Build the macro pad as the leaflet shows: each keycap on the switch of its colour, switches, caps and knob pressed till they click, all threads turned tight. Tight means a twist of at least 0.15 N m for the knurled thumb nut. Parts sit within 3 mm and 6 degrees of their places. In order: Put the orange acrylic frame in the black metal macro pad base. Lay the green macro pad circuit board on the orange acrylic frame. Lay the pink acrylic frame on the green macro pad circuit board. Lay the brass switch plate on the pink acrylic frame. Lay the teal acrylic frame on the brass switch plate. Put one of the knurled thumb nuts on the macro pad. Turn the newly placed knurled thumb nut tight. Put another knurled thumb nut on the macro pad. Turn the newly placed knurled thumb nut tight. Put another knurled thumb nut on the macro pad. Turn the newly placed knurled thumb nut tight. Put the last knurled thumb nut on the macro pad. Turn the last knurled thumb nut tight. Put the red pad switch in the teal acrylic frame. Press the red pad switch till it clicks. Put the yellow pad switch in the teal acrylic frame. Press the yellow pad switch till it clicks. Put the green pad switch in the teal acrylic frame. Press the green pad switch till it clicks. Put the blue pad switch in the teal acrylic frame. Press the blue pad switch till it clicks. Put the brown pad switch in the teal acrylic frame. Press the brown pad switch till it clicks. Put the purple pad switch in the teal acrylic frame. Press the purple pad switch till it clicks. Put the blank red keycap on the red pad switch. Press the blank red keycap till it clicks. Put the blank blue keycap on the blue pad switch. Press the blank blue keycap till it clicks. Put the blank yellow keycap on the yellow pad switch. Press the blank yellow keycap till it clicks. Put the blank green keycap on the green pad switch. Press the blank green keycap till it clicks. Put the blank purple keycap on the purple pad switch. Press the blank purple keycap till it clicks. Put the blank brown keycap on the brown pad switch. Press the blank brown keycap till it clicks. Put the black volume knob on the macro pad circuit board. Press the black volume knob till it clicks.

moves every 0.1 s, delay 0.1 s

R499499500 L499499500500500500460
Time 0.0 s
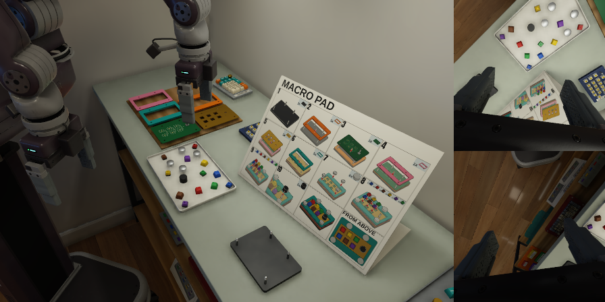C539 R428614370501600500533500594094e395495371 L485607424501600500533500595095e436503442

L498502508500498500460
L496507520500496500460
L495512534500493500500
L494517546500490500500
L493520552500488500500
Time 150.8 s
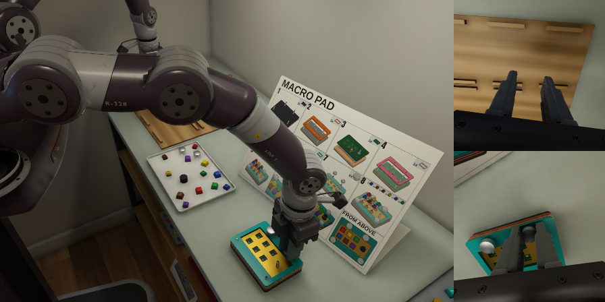C539 R535660363500600500545500411029e484555357 L438641522500600500459500591036e420522495

R499500500501444500500
R499500499501443500500
R499499499501442500500
R499499499501442500500
R499499499501442499500
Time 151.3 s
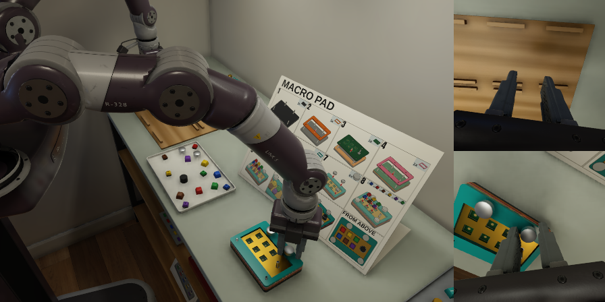C539 R535660363500600500600500495028e484556357 L438641522500600500459500591036e420522495

R498500499501442500500
R499499499500443500500
R500499500501443500500
R499499500501442500500
R499499499501442500500
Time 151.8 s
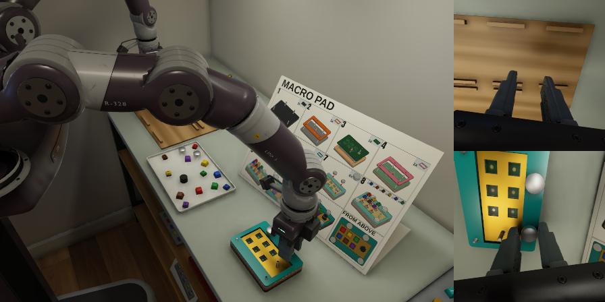C539 R535660363500600500550500587028e484556357 L438641522500600500459500591036e420522495

R499499499500442500500
R499499499500442500500
R499499499501442500500
R499499499501442500500
R499499499501442500500
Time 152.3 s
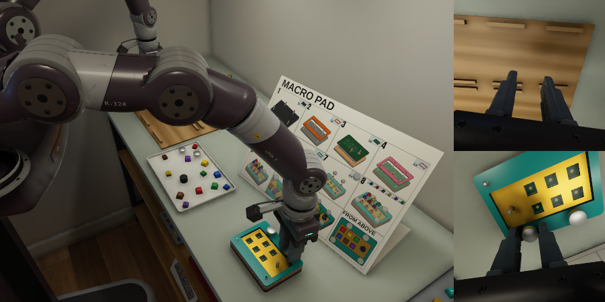C539 R535660362500600500446500584028e484556357 L438641522500600500459500591036e420522495

R499499500501442500500
R499499500501442500500
R499499499500442499500
R499500499500442499500
R499499499501442500500
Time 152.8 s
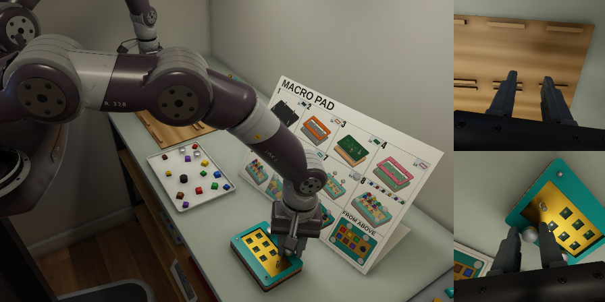C539 R535660363500600500400500490028e484556357 L438641522500600500459500591036e420522495

R499499499501443500500
R499499499501443500500
R499499499501442500500
R499499499501446500500e503498501 Le500501500
R499499500500466499500
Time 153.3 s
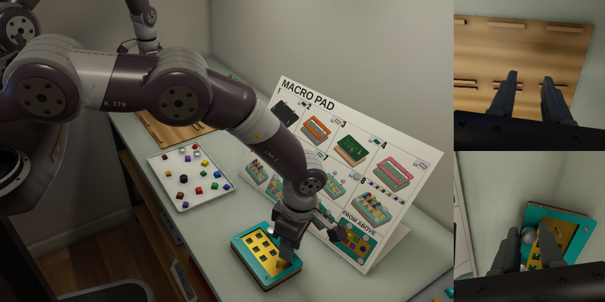C539 R535660362500600500462500407028e485555357 L438641522500600500459500591036e420522495

R499500500500488499500
hold
R499499499
R499499499500505500489
R499499499500525500500
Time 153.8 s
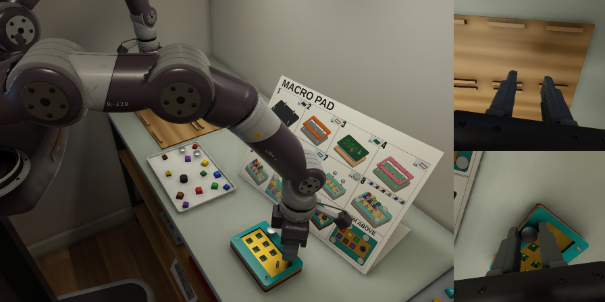C539 R535660363500600500481500402025e485555357 L438641522500600500459500591036e420522495

R499499499500546500500
R499499499500556500500
R499499499499558500500
R499499499499558501500
R499499499499558501500
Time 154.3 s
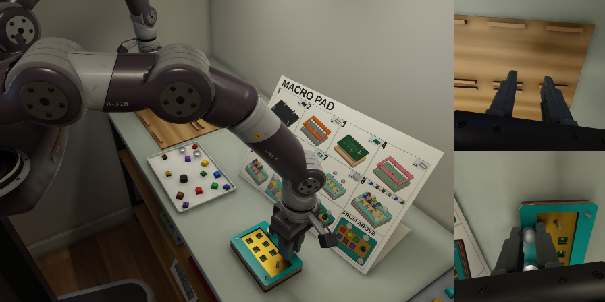C539 R535660363500600500411500454021e485555357 L438641522500600500459500591036e420522495

R499499500499558500500
R499499500499558500500
R499499500500558500500
R499499500500558500500
R500499499500558500500
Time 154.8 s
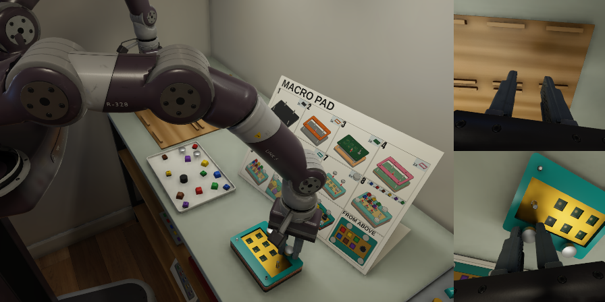C539 R535660363500600500418500558021e485555357 L438641522500600500459500591036e420522495

R500499499499558500500
R500499499499558500500
R500499499499558499500
R500499499499558499500
R500499499499558500500
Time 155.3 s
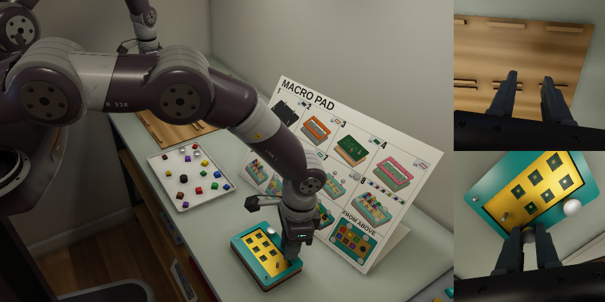C539 R535660363500600500514500599021e485555357 L438641522500600500459500591036e420522495

R500499499500558500500
R500499499499558499500
R500499499499557499500
R500499499499557500500
R500499499500559500500
